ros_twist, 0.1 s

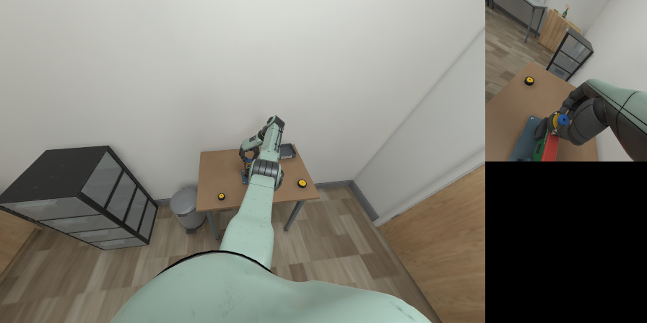R 668 -351 171, -2 -2 -100, 51 86 -2, 22, tips 19 36 149, 31 77 150, 8 76 150, -14 52 68. Base. Head -26 48. Camera 102 -35 863, 61 -29 -74, -43 -90 0

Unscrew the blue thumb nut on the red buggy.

twist: {linear: {x: 0.000, y: 0.000, z: 0.000}, angular: {x: 0.01, y: -0.01, z: -0.61}}
gripper: {position: 0.029}
thumb: {thumb_x: -0.001, thumb_y: -0.024, thumb_z: -0.001}
index: {index_x: 0.000, index_y: 0.029, index_z: 0.001}
middle: {middle_x: 0.000, middle_y: 0.034, middle_z: 0.001}
ring: {ring_x: 0.000, ring_y: -0.004, ring_z: 0.021}
cmd_vel: {linear: {x: 0.000, y: 0.000}, angular: {z: 0.00}}
head: {pan: 0.00, tilt: 0.00}
